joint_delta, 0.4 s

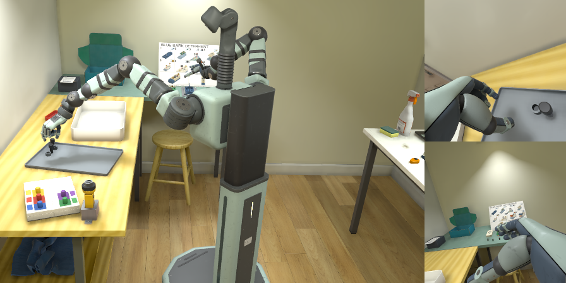R joints 152 32 40 140 68 49 84, 521 -207 312, 80 42 -42, 54 -82 20, 81, tips 13 -10 103, 18 89 104, 3 90 105, -11 90 102. L joints 120 6 -26 76 17 -25 70, 567 514 106, 18 4 -98, 4 -100 -3, 26, tips 13 -12 105, 13 -66 105, 5 -36 62, -8 -34 56. Torso joints 686. Base. Camera -1135 1197 911, 65 -63 -41, -67 -74 7

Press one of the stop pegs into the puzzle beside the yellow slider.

R501500500501501500501500 L424511510338474417459501t500500500i500500500m500500500r500500499 B500500500
